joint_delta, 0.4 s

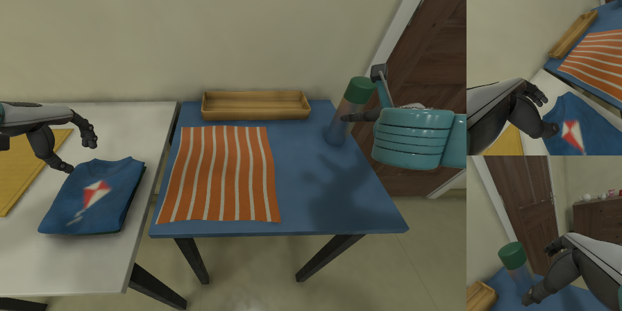R joints 116 55 -102 132 31 -106 172, 593 -294 154, 80 10 -59, 14 -99 2, 92, tips 15 -7 124, 21 100 125, 4 101 125. L joints -1 105 27 135 77 -60 51, 482 306 137, 0 0 -100, -99 13 0, 49, tips 15 -16 124, 21 -79 125, 4 -81 125. Torso joints 135. Base. Head 1 48. Camera 229 1 423, 67 1 -74, 2 -100 0

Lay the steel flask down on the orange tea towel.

R444512546490468490503499t500499500i500500500m500500500 L481515502500486519520501t500502500i500500500m500502500 B500500500
